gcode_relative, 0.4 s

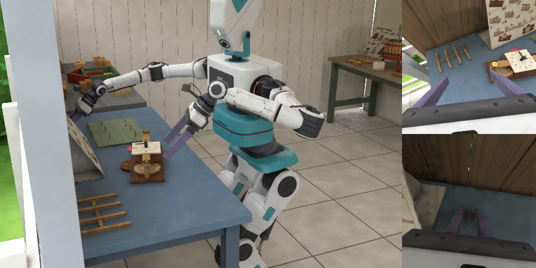R 712 -485 27, 70 -7 -71, -9 -100 0, 34. L 503 284 184, 61 -26 -75, -39 -92 0, 127. Base. Camera 1038 1618 784, -41 -84 -36, -89 45 -1

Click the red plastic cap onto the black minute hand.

T1 G91 G1 X1.0 Y-0.9 Z-7.1 A0.0 B0.0 C0.0 S0.3
